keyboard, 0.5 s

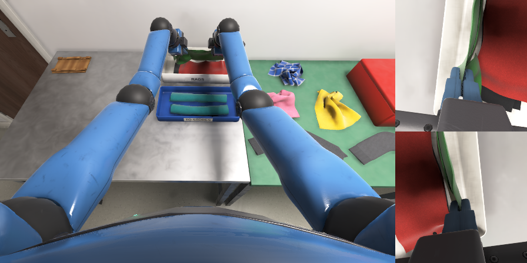R 80 542 754, -12 80 59, -1 -60 80, 3. L -64 541 757, 29 78 56, -5 59 -80, 6. Base. Head 0 60. Camera 636, 0 87 50, 100 0 0

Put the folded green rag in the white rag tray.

R> d11 f13 s21 k1 x3 L> d11 f13 s21 k1 x6
